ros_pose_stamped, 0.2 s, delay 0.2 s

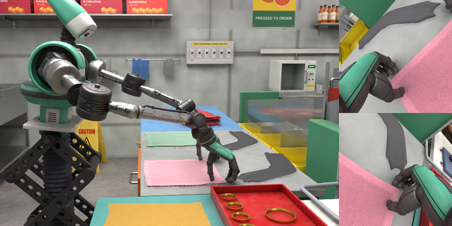R 605 -373 817, -7 -1 -100, 100 2 -7, 39, tips 15 20 124, 21 74 126, 4 74 125, -13 75 121, -27 77 109. L 602 -146 817, -7 1 -100, -97 22 7, 40, tips 15 -19 124, 21 -74 126, 4 -74 125, -13 -75 121, -28 -77 109. Base. Camera 349 -1511 1240, 7 98 -17, 100 -7 0
right_pose: {position: {x: 0.6049, y: -0.3734, z: 0.8167}, orientation: {x: -0.700, y: -0.713, z: 0.029, w: 0.020}}
right_gripper: {position: 0.0395}
right_thumb: {thumb_x: 0.0153, thumb_y: 0.0195, thumb_z: 0.1241}
right_index: {index_x: 0.0210, index_y: 0.0740, index_z: 0.1255}
right_middle: {middle_x: 0.0039, middle_y: 0.0741, middle_z: 0.1248}
right_ring: {ring_x: -0.0126, ring_y: 0.0748, ring_z: 0.1213}
right_little: {little_x: -0.0274, little_y: 0.0770, little_z: 0.1094}
left_pose: {position: {x: 0.6018, y: -0.1456, z: 0.8165}, orientation: {x: 0.623, y: -0.781, z: -0.023, w: 0.024}}
left_gripper: {position: 0.0397}
left_thumb: {thumb_x: 0.0152, thumb_y: -0.0193, thumb_z: 0.1242}
left_index: {index_x: 0.0207, index_y: -0.0740, index_z: 0.1256}
left_middle: {middle_x: 0.0038, middle_y: -0.0740, middle_z: 0.1249}
left_ring: {ring_x: -0.0129, ring_y: -0.0747, ring_z: 0.1214}
left_little: {little_x: -0.0277, little_y: -0.0768, little_z: 0.1089}
base: {forward: 0.0000, left: 0.0000, turn_left: 0.000}

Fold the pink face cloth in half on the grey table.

right_pose: {position: {x: 0.6042, y: -0.3733, z: 0.8134}, orientation: {x: -0.700, y: -0.713, z: 0.032, w: 0.024}}
right_gripper: {position: 0.0307}
right_thumb: {thumb_x: 0.0153, thumb_y: 0.0235, thumb_z: 0.1241}
right_index: {index_x: 0.0210, index_y: 0.0680, index_z: 0.1256}
right_middle: {middle_x: 0.0039, middle_y: 0.0701, middle_z: 0.1248}
right_ring: {ring_x: -0.0126, ring_y: 0.0698, ring_z: 0.1213}
right_little: {little_x: -0.0274, little_y: 0.0730, little_z: 0.1094}
left_pose: {position: {x: 0.6020, y: -0.1457, z: 0.8131}, orientation: {x: 0.623, y: -0.781, z: -0.027, w: 0.025}}
left_gripper: {position: 0.0299}
left_thumb: {thumb_x: 0.0152, thumb_y: -0.0243, thumb_z: 0.1242}
left_index: {index_x: 0.0207, index_y: -0.0680, index_z: 0.1256}
left_middle: {middle_x: 0.0038, middle_y: -0.0700, middle_z: 0.1249}
left_ring: {ring_x: -0.0129, ring_y: -0.0697, ring_z: 0.1214}
left_little: {little_x: -0.0278, little_y: -0.0697, little_z: 0.1089}
